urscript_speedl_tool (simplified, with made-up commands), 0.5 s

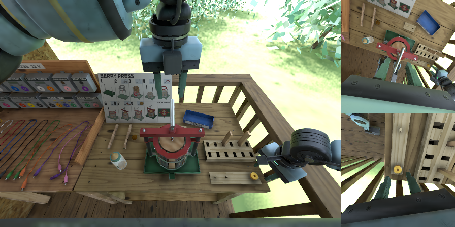R 357 501 148, -1 100 0, -32 0 95, 42. L -1 199 250, 0 100 1, 99 0 11, 43. Base. Head 0 48. Camera 588, 0 75 67, 100 0 0

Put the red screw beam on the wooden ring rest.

right: speedl(in_tool([0.000, 0.000, 0.000, 0.00, 0.00, 0.00]), a=5)
right: rq_move(158)
left: speedl(in_tool([-0.020, 0.009, 0.059, 0.00, 0.00, 0.17]), a=5)
left: rq_move(156)
set_base([0.000, 0.000, 0.000])
set_head([0.00, 0.00])
